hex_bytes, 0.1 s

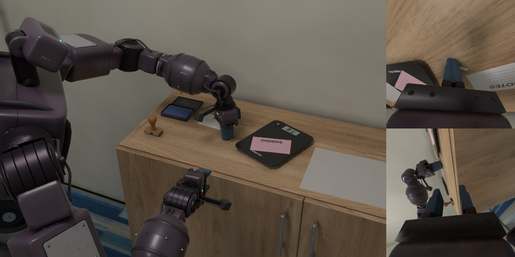R -11 896 1057, 34 32 88, -12 95 -30, 36. L 75 925 1318, 6 98 -18, -28 19 94, 0. Camera 940, -3 56 83, 100 5 0

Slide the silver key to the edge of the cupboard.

7EF87F7D88FA8037EB9DF8037EF8058117DB72AFEE
